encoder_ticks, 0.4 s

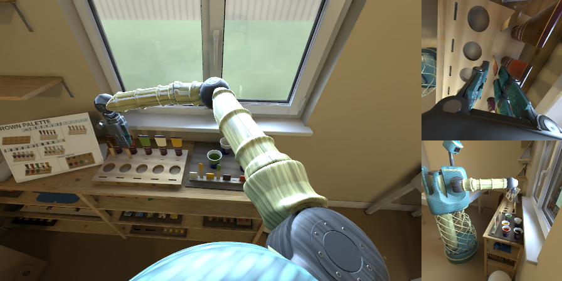R joints 95 24 76 75 97 80 0, 892 -60 159, 0 0 -100, 77 -63 1, 22. Torso joints 666. Base. Head -37 42. Camera 118 -51 741, 60 -44 -67, -60 -80 0
3132,2319,2916,2903,3156,2959,2042,22,666,0,0,2048,1631,2525

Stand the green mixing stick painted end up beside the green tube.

3160,2377,2936,2987,3158,2990,2070,22,669,0,0,2048,1632,2525
